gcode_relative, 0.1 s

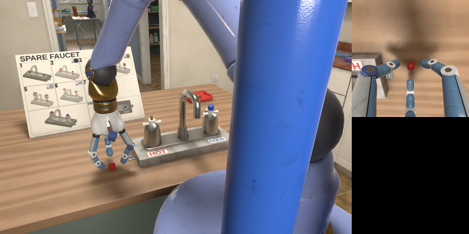R 481 198 877, 0 1 -100, 51 86 1, 52, tips 0 -34 147, 30 17 147, -30 17 146. Base. Camera -179 263 1290, 85 -34 -41, -37 -93 -1

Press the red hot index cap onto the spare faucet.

G91 G1 X-0.2 Y0.5 Z-5.1 A0.0 B0.0 C0.0 S33.8
M100 (thumb) 0.0 -2.8 0.0
M100 (index) 2.2 1.5 -0.5
M100 (middle) -2.2 1.2 0.0
